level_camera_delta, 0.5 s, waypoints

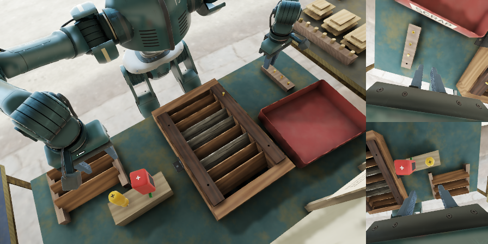R -236 466 166, 0 100 0, -86 0 -51, 56. L 281 622 593, 1 100 0, -81 1 -59, 20. Base. Camera 743, -7 87 49, 100 8 0

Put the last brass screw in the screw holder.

R500501500500500500500 L332504396500500501500 B500500500
